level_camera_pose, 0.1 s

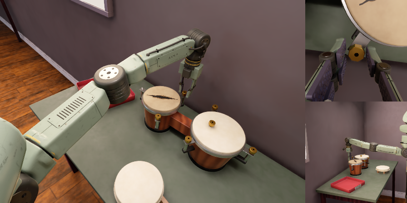R 187 521 651, 0 100 0, -82 0 57, 30. Base. Camera 697, 4 68 74, 100 -7 0
R547630413500600500418500557030 B500500500

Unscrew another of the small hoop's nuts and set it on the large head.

R547630413500600500428500570020
